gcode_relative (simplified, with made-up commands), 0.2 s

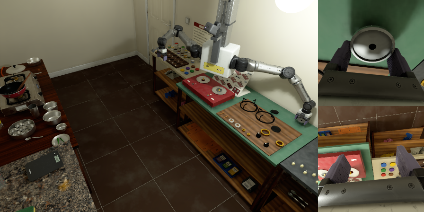R 199 -530 1138, 0 0 -100, -29 -96 0, 94. L -48 837 831, 0 0 -100, 35 94 0, 75. Base. Camera 1850 704 2165, -61 -48 -63, -61 79 -1

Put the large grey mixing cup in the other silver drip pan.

T2 G91 G1 X7.5 Y-13.2 Z19.5 A0.1 B0.0 C-1.5 S69.5
